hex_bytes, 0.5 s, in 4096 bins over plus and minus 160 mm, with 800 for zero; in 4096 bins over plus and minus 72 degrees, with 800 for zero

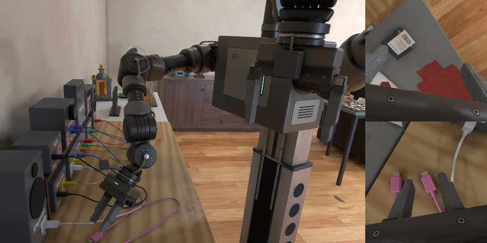R -191 484 616, -45 74 -49, -74 0 68, 37. L 171 120 412, 0 100 0, 77 0 -64, 110. Base. Camera 534, 2 29 96, 100 -6 0

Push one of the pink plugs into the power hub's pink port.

72380093F800800800AA7800800800800800800000800800800
